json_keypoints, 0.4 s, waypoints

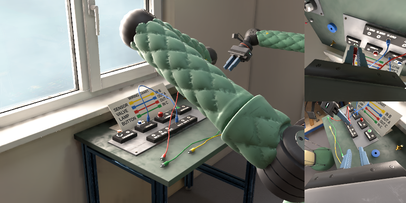R 826 -400 236, 7 76 -64, 100 -10 0, 24. L 823 -181 166, 47 -20 -86, -9 96 -27, 12. Camera -236 844 666, 76 -55 -35, -59 -80 -2
{"right": {"points": [817.3, -491.2, 313.1, 804.5, -397.7, 235.8, 848.0, -401.9, 235.8]}, "left": {"points": [766.2, -157.2, 268.8, 821.1, -165.3, 161.2, 824.1, -196.2, 169.9]}}

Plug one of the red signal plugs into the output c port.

{"right": {"points": [817.2, -491.2, 313.2, 804.5, -397.7, 235.9, 847.9, -402.0, 235.9]}, "left": {"points": [761.8, -141.3, 240.3, 832.4, -151.0, 143.2, 829.5, -170.7, 145.2]}}
